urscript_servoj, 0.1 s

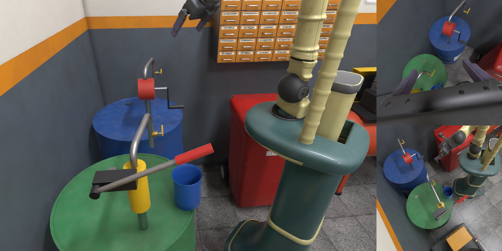R joints -59 -4 -2 102 -38 66 -107, 375 258 641, 63 -6 -77, -9 -100 0, 110. Torso joints 899. Camera -168 921 800, 53 -66 -53, -78 -63 0
servoj([-1.0293, -0.0772, -0.0282, 1.7873, -0.6641, 1.1598, -1.8618])
rq_move(0)
set_torso([0.899])

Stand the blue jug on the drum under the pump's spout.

sync()
